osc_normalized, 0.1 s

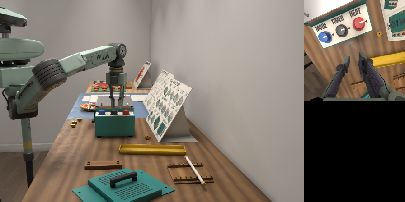R 600 190 185, 1 -1 -100, 99 13 1, 24. Base. Camera 1209 -1003 473, -34 92 -20, 94 35 2

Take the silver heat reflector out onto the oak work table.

[-0.073, 0.131, 0.012, -0.005, -0.002, 0.054, 0.60, 0.000, 0.000, 0.000]
